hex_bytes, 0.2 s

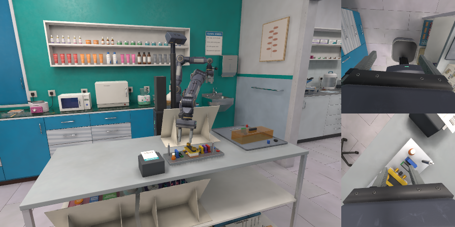R 77 411 1036, -10 96 -25, -92 0 38, 54. L 417 152 2079, 0 100 0, 26 0 -97, 110. Base. Camera 537, 0 23 97, 100 1 0

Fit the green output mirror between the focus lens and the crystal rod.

67863C7738107CA7A382F8057FF802800800800000800800800
